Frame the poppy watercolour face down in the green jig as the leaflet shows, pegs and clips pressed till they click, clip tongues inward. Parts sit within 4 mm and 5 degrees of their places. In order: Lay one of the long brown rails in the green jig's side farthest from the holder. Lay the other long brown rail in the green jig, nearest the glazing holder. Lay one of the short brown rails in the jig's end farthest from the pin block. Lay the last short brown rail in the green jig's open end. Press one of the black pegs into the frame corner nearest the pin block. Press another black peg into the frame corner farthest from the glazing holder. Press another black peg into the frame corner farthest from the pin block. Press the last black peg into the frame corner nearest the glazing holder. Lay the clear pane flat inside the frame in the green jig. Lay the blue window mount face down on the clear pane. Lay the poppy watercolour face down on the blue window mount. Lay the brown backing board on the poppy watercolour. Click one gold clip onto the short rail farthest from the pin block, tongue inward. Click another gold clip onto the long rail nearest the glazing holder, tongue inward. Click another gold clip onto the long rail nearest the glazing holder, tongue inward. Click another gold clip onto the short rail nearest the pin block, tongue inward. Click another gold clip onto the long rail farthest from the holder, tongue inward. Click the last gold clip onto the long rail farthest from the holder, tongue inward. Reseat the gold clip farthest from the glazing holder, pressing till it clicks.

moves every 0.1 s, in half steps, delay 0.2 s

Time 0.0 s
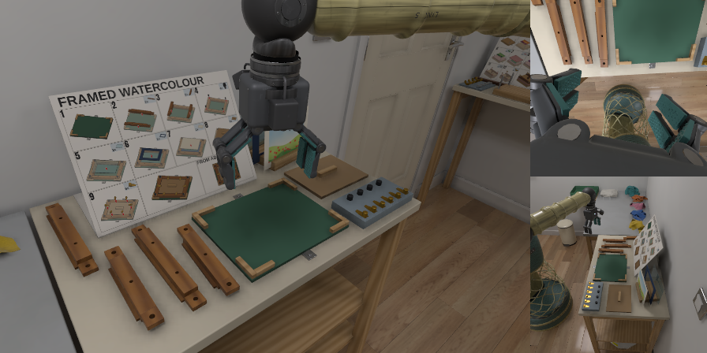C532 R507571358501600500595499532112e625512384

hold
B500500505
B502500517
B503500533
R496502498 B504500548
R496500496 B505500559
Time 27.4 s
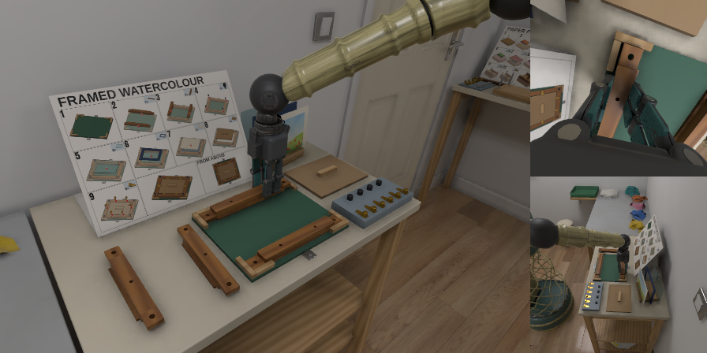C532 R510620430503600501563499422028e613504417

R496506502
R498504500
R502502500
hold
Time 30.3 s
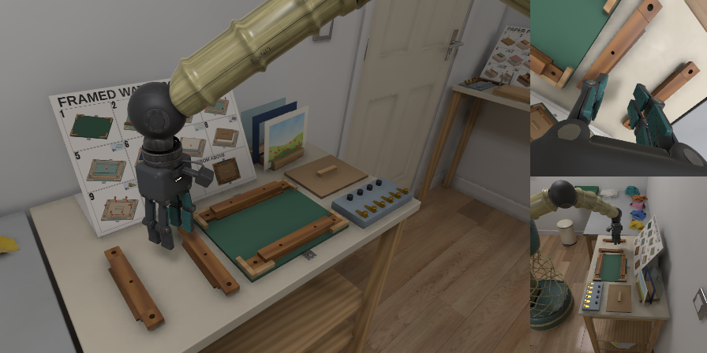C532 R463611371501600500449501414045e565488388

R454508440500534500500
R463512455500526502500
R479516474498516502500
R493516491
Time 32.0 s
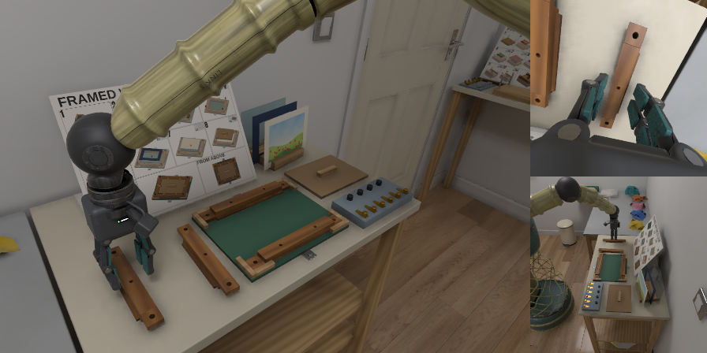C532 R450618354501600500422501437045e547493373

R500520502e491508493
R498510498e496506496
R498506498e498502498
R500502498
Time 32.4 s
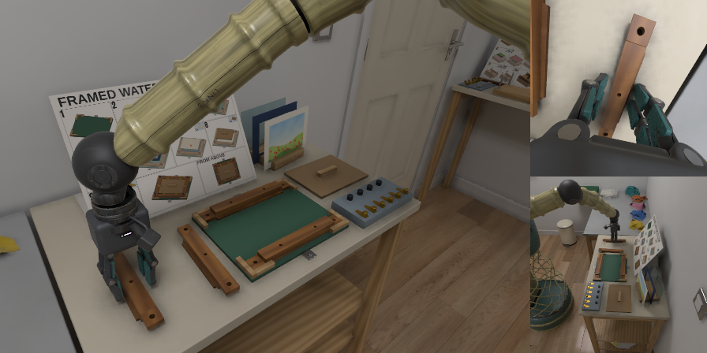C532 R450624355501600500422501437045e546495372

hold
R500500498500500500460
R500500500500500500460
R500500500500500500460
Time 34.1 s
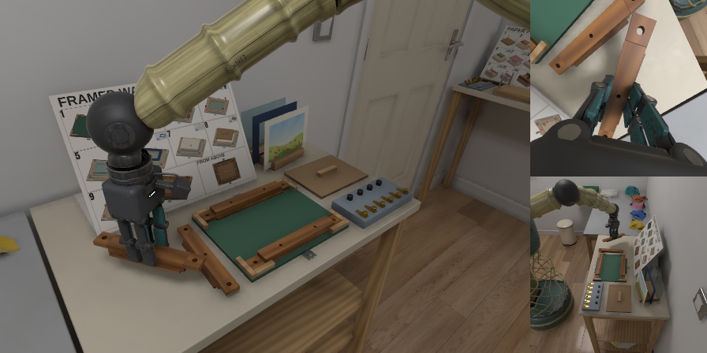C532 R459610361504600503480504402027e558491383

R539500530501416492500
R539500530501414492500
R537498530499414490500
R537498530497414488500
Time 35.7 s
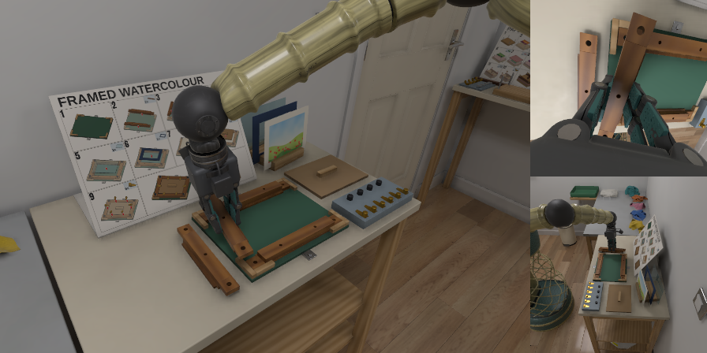C532 R488611385513598517584480550027e584499405

R504514502500496500500
R502508500
hold
hold
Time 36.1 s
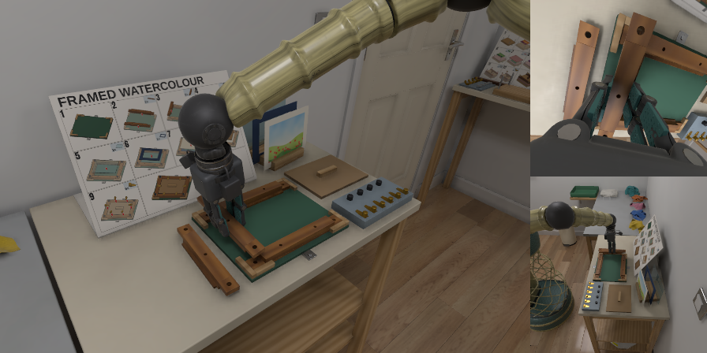C532 R490614387513597518576478561027e585501406

R498500498
hold
R500500500500498500500
R500498500
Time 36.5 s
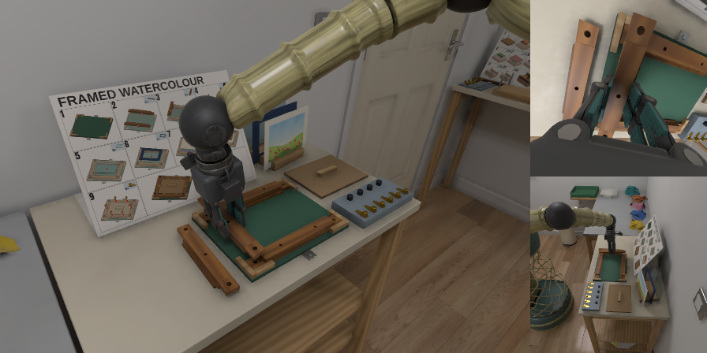C532 R490615386513597518576478561027e584501406

hold
hold
hold
R500510500
R500520500502502500500
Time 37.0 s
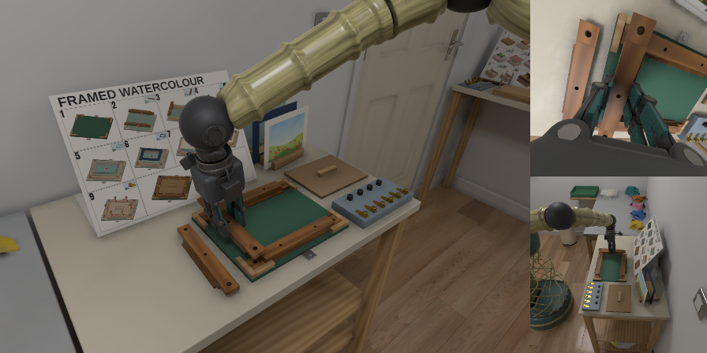C532 R490615386513598518576479561027e585501406

R498522500
R498516500
R502510496
R506504495
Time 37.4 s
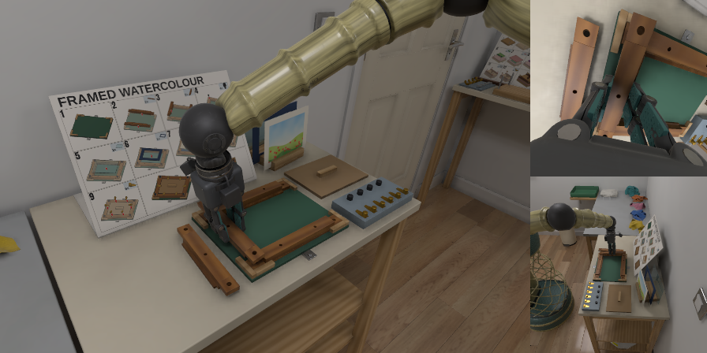C532 R490618387513597519576478561027e583503406

R504504498496500496500
R500506502489502495500
R498506500488502503500
R498504500487500513500
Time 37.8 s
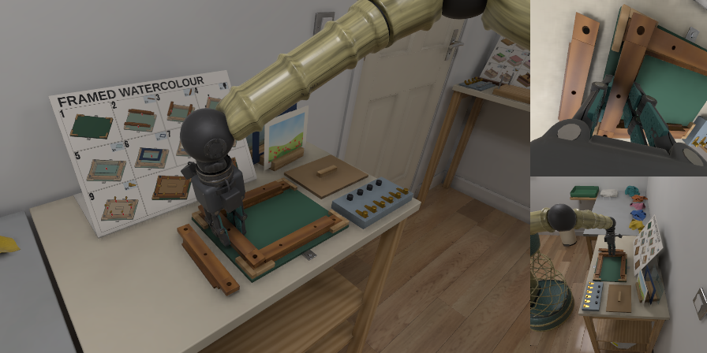C532 R490620386515598516576478561027e583505407

R502506502484500522500
R502510502482500522500
R502510502487500515500
R500506502
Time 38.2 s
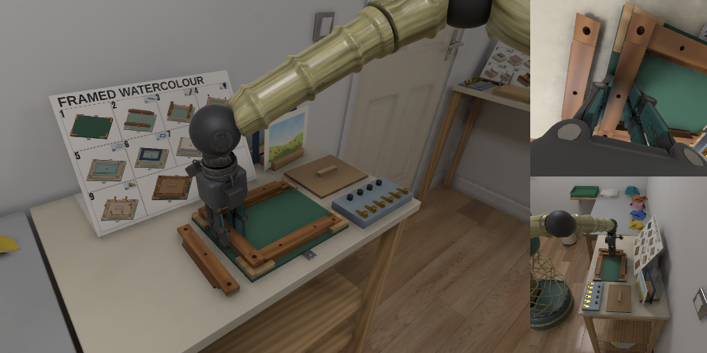C532 R490621387507600507578490562027e590508411

hold
R500502500
hold
hold
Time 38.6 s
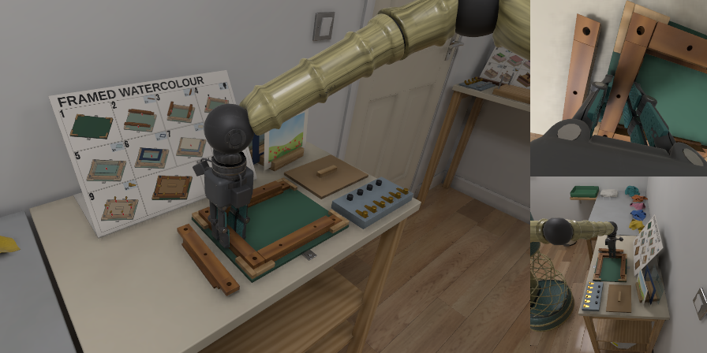C532 R490622387500600501578499563027e595511414

R500500502
R502500502502500500514
hold
hold
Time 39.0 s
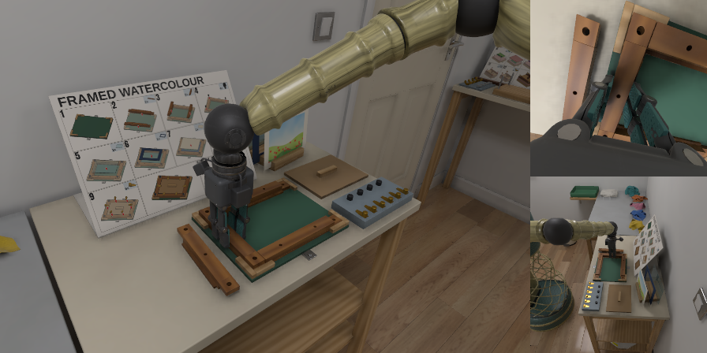C532 R490622387500600501578499563027e595511414

hold
R500496500
R498478498
R496458496
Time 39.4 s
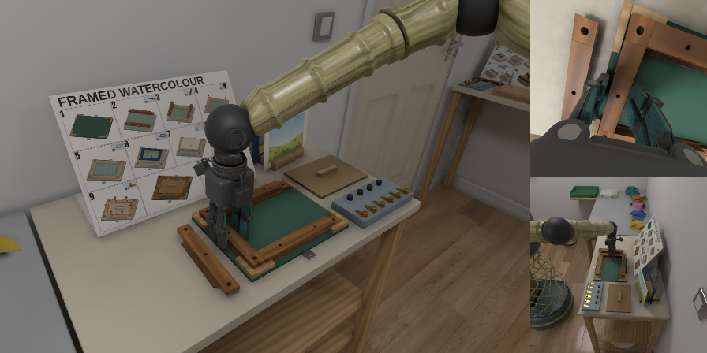C532 R491622387500600502578499563041e595511414

R488444485500502500500
R479442470
R463466451498504500500
R456494442498506500500
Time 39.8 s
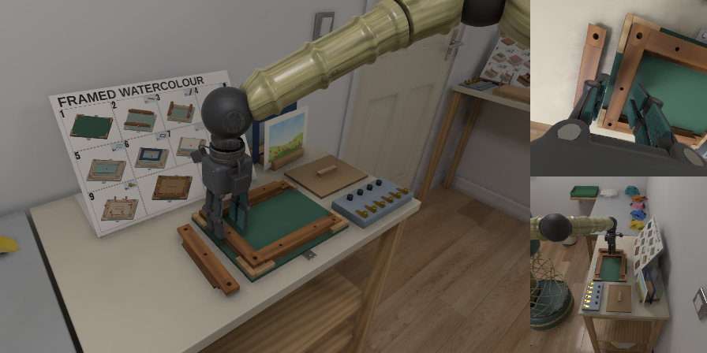C532 R489613385500600502578499562042e596507413

R463514449498506500500
R477518468
R490518485500502500500
R495516494
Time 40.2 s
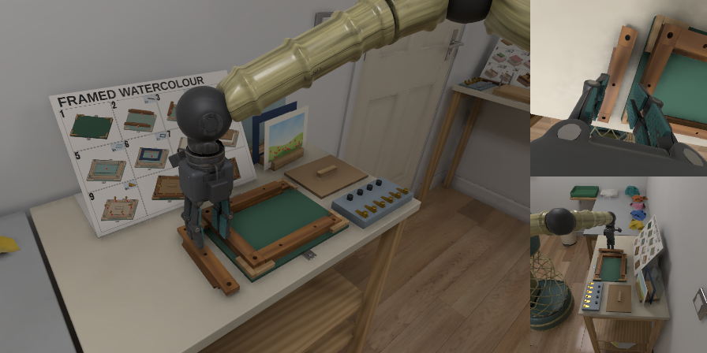C532 R481612374500600501581499559042e587505409

R498514498
R500508500
hold
R500500500
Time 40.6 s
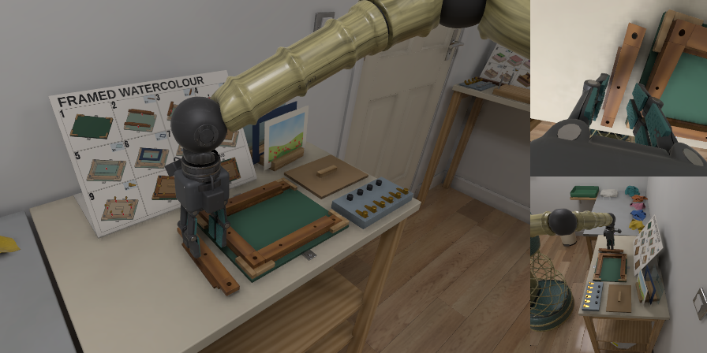C532 R480616373500600501581499558042e584508408

hold
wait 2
R502514500
R502530500500498500500
R500536500
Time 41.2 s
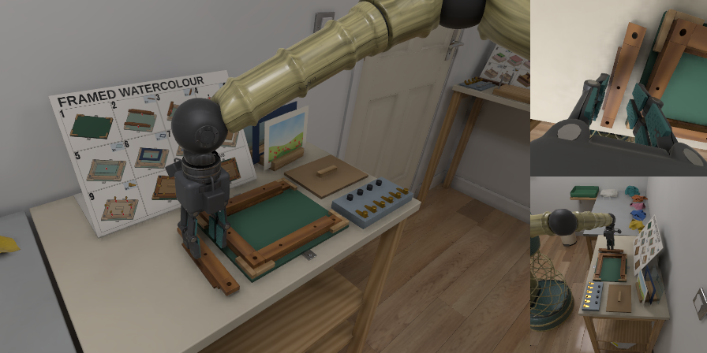C532 R480616373500600501581499558042e584508408

R500532500
R500522498
R500514500
R500506500
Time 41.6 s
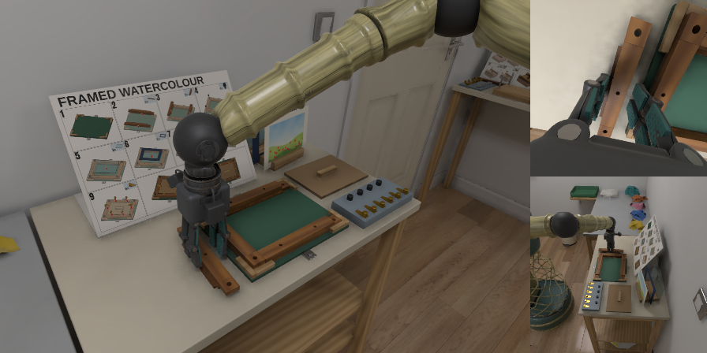C532 R481623373500600500581499559042e583512408

hold
R500498498500500500460
R500498498500500498460
R500500498500500500463
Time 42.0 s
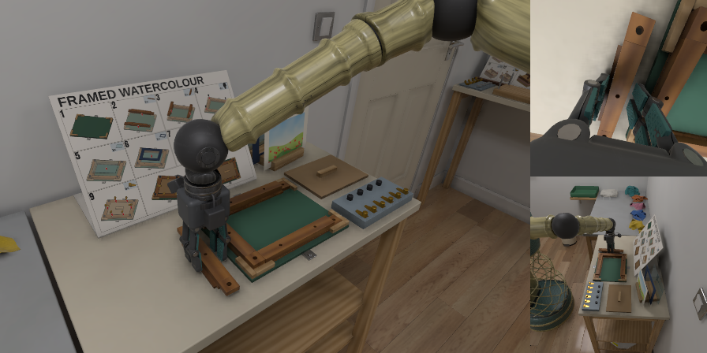C532 R480625373500600501581499559042e582513408

R500500500500500500500
R500500500
hold
hold
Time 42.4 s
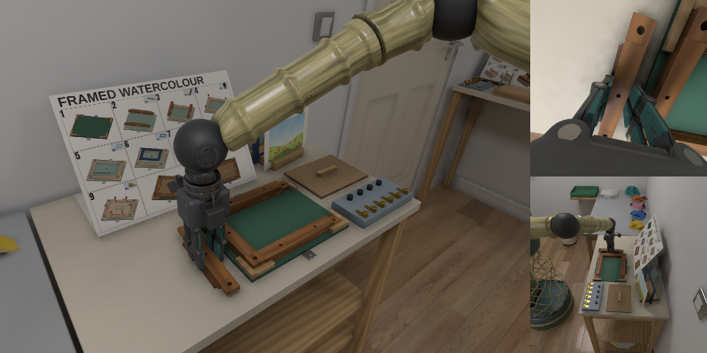C532 R481624373501600500581499559027e582513408

hold
R500472500
R502442502
R518430514498500502500
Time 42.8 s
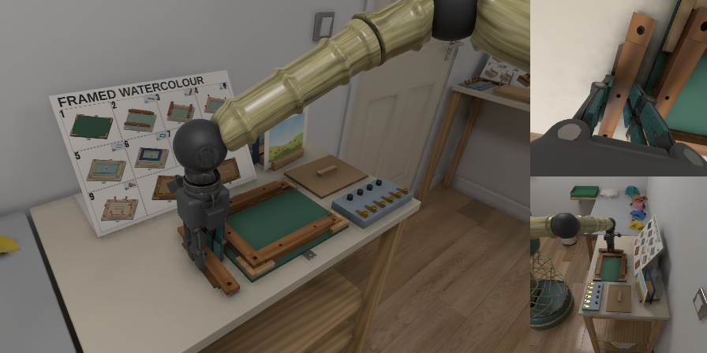C532 R480623373501600500581499559027e583511408

R537440532496498502500
R558462553494498503500
R571488563492498505500
R575498567492498505500
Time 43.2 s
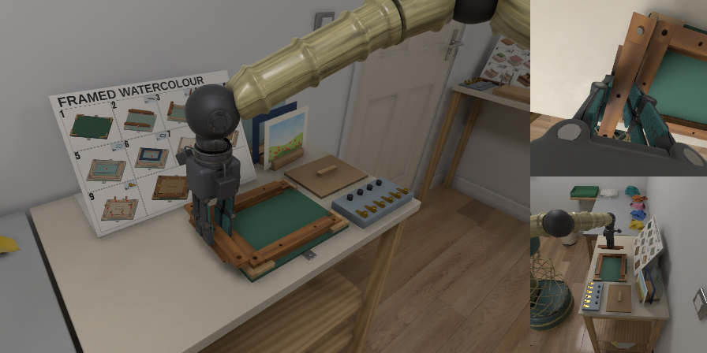C532 R488610380499600498580502560027e595505412

R577498567494498505500
R575498565494498505500
R577500567494500505500
R577500569494500503500
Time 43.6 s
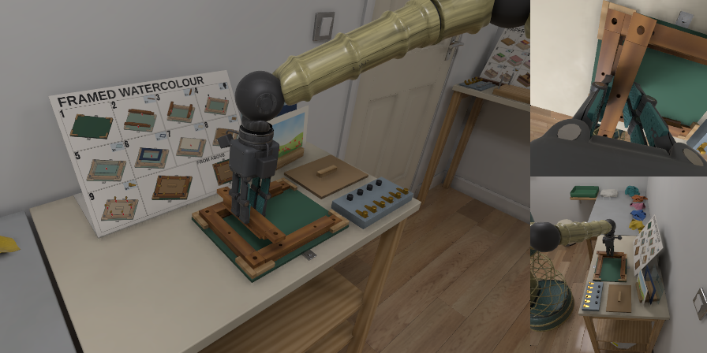C532 R502610393495600494579508561027e612507418

R575498567492498505500
R575498565492498505500
R573500563494498505500
R566502558496498502500
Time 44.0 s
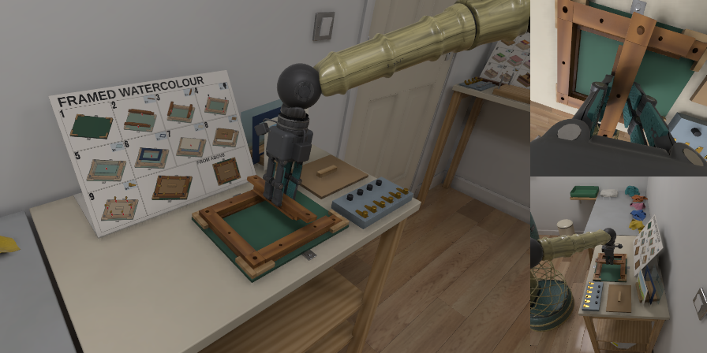C532 R521610410491599487578515561027e640512423

R557504551496498502500
R544506542496500502500
R535510531498500502500
R520514516
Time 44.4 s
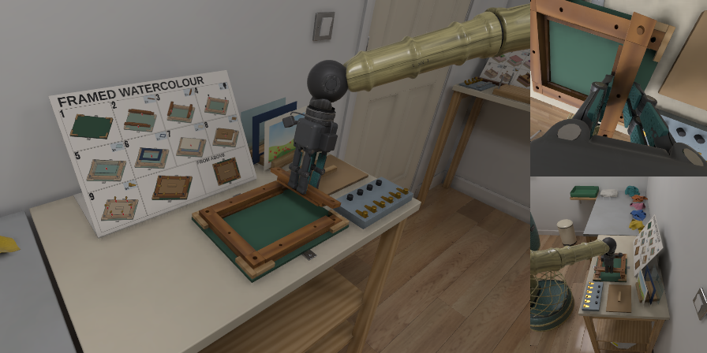C532 R532610420488598484577519561027e652515423

R507516505
R500512498
R498508498
hold
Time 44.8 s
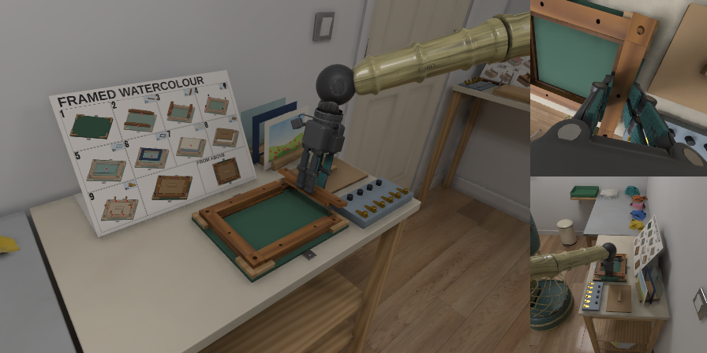C532 R536614424488598484576520561027e657517423

hold
R498500498
hold
hold
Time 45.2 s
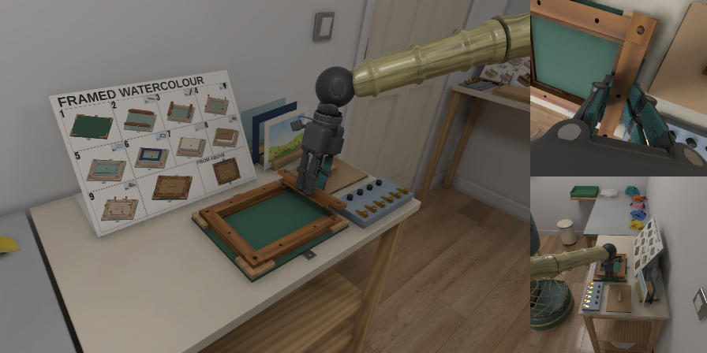C532 R536614424488598484576520561027e656517423

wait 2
R500510496498500500500
R498520496
R498522498
R498514500
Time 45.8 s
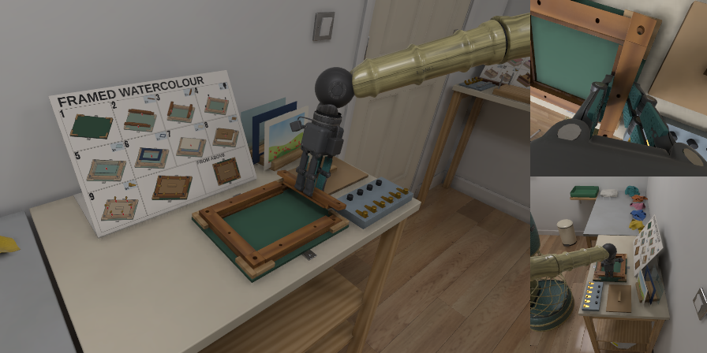C532 R536615423488598483576520561027e656518423

R498508500
R498504502502500502500
R500504502504500504500
R500506498509502505500
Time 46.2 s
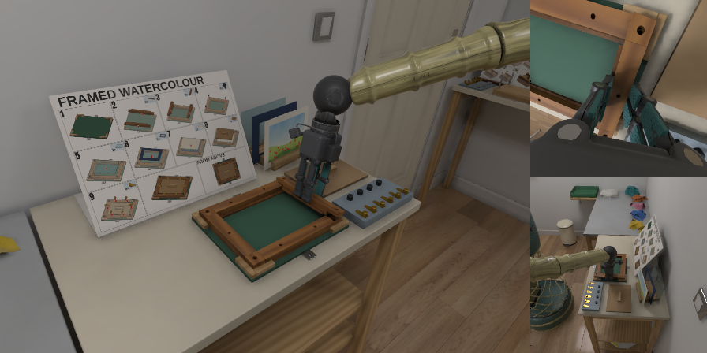C532 R535619423488598483576520561027e655520423

R500504496512502497500
R500504496515500486500
R496508496516500478500
R496510496518500478500
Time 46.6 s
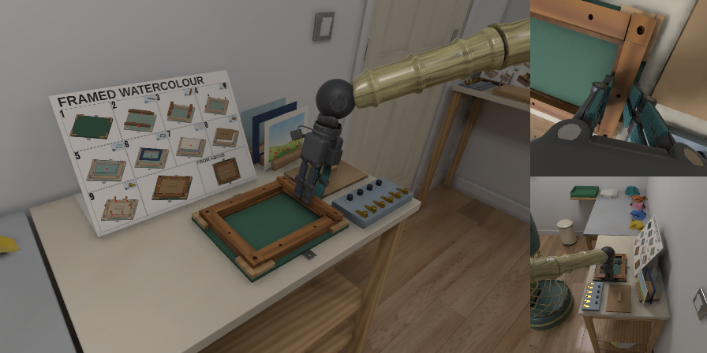C532 R536620424487598488577518562027e655519423

R500508498513500487500
R502510498
R502512498
R502512498500500498500
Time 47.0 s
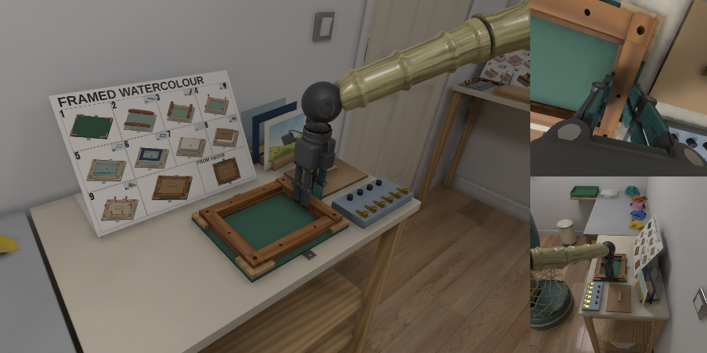C532 R535621423500600500578500563027e645513423

hold
hold
R502504498502500496500
R502500500504500496500
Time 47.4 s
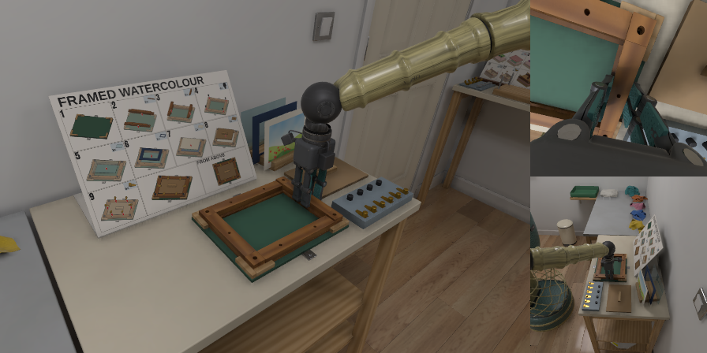C532 R535621423500600500578500563027e645513423

R502500500
R502500500
R504504500
R502508500
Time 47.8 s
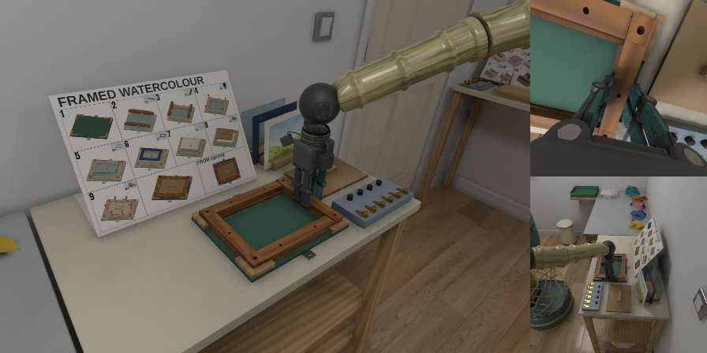C532 R535621423502600502578498563027e644513423

R502508500498500500500
R500504500
hold
hold
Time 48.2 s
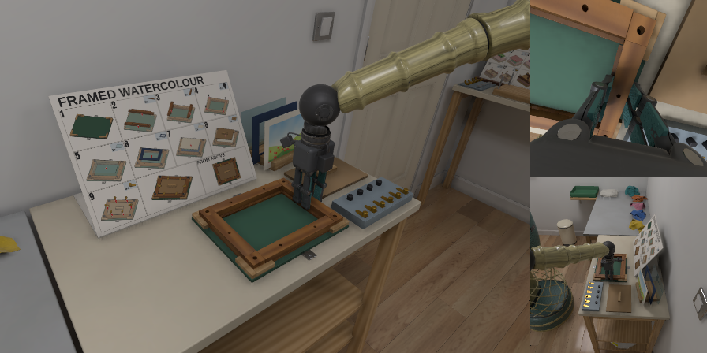C532 R535622423501600501578499563027e644513423

R500502500
R498502498500500500514
R498500498
hold
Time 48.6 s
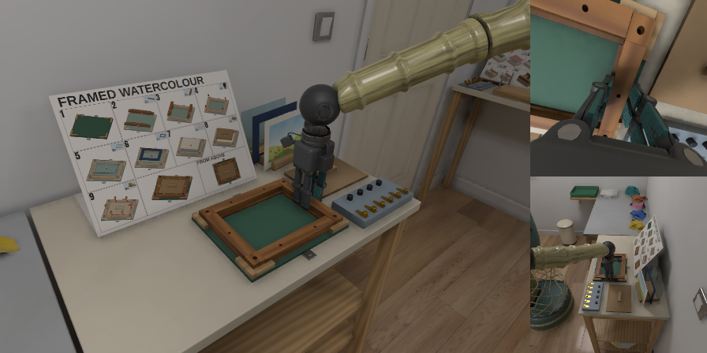C532 R535622423502600501578498563031e643513423

hold
R500496498
R500480498
R502460500500500500494
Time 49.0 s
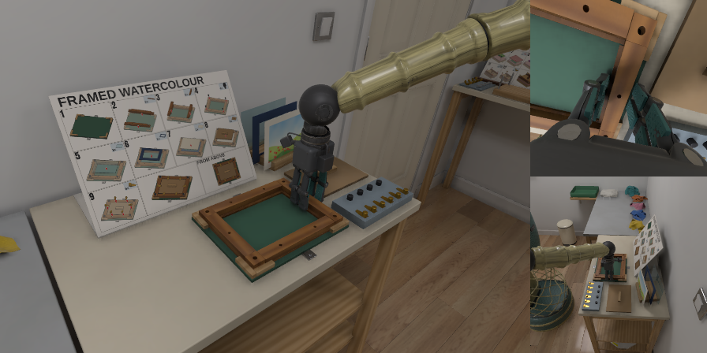C532 R535622423501600501578498563042e643513423

R518444502
R540442502500500500490
R567462503
R583488508498500500500
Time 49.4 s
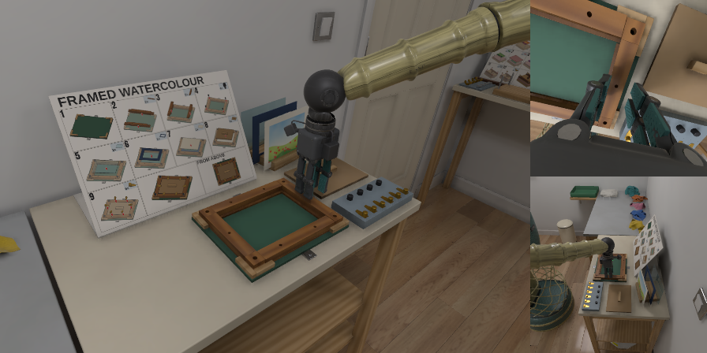C532 R539612423501600501578498563028e651508422

R585502508
R575504507
R557510502
R538514502
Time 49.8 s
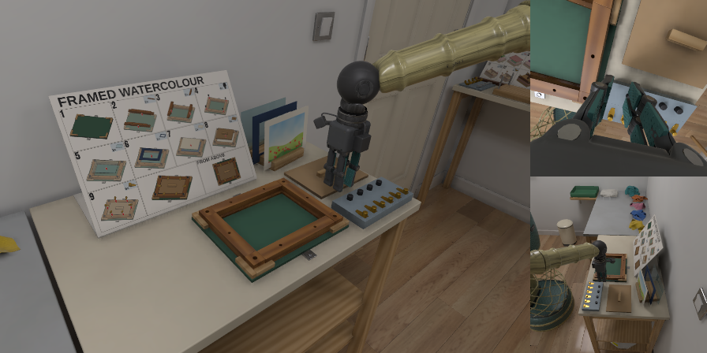C532 R557610425501600500578499563027e669510419

R518516500
R504516500
R500512500
R500506500
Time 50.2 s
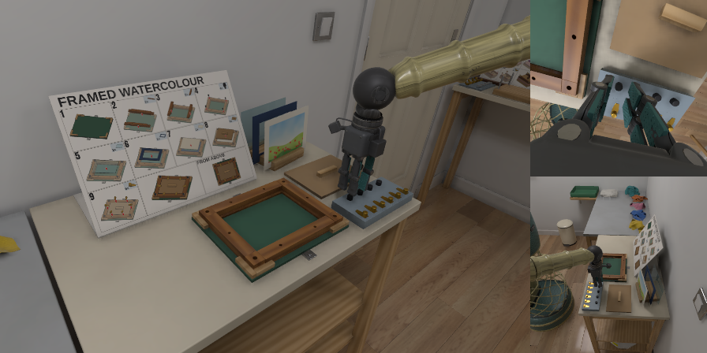C532 R562613425501600500578499563027e674511418

R500502498
hold
R498500498
hold
hold
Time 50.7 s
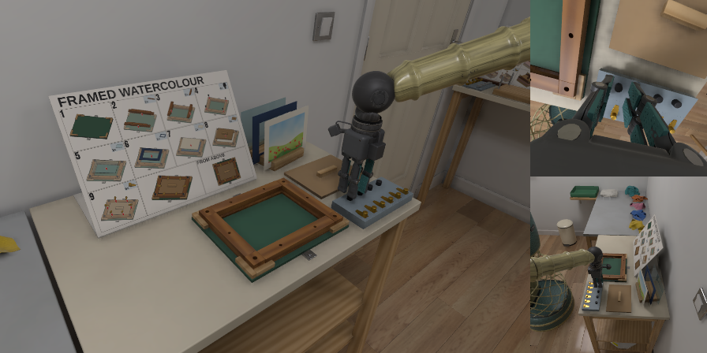C532 R562615425501600500578499563027e673512419

hold
hold
R498512500
R498524502500500502500
R500524502
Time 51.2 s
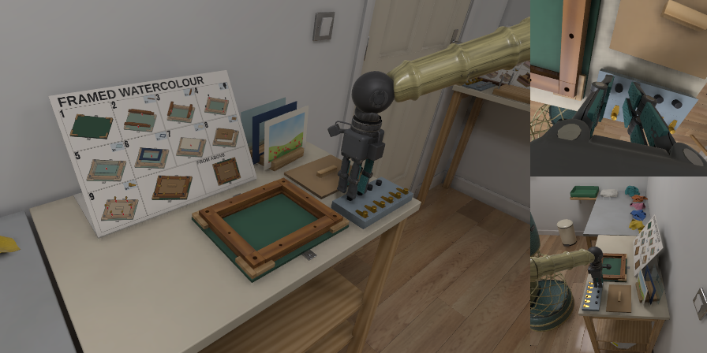C532 R562615425501600500578499563027e673512419

R502518500
R500510498
R498506498
R500502498
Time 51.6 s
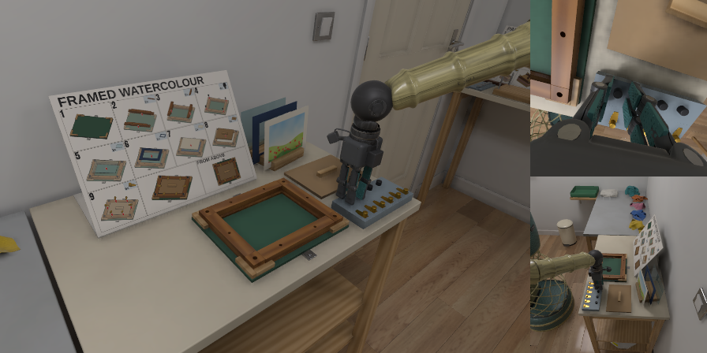C532 R562620426500600500578500563027e672514419

R500500498
hold
R498498500500500500472
hold
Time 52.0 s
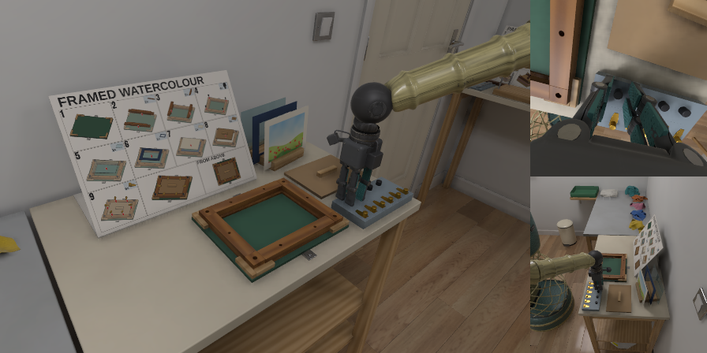C532 R562621426500600500578500563027e672514419

R500500498
R500500498
hold
hold
